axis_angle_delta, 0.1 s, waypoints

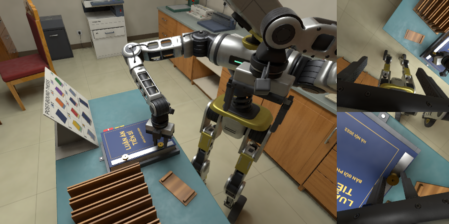R 366 -188 80, 0 0 -100, -35 94 0, 35. L 383 128 433, 0 0 -100, 0 -100 0, 110. Base. Camera 802 208 755, -60 -48 -64, -63 77 1

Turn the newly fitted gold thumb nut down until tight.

right gripper: 0.1
left position: 0.0 0.0 0.0
base: 0.0 0.0 0.0
